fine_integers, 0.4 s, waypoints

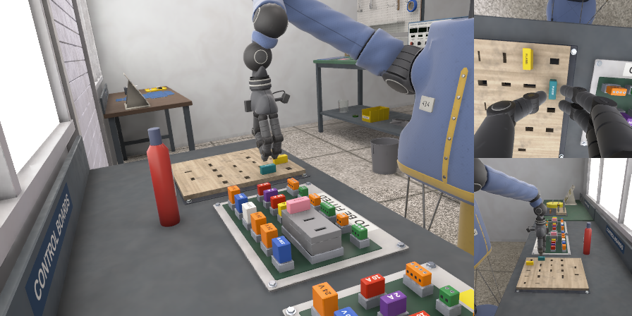R 627 -129 1025, 0 1 -100, -6 100 1, 22, tips 0 -23 177, 15 22 178, -15 22 178. Base. Camera 932 837 1330, -21 -93 -30, -96 25 -11
62722,-12943,102459,997,-31364,-107,2220,0,-2304,17667,1517,2175,17816,-1517,2156,17812,0,0,0

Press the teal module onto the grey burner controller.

62722,-12943,101059,997,-31385,-4,2253,0,-2298,17667,1517,2121,17812,-1517,2098,17803,0,26,-2
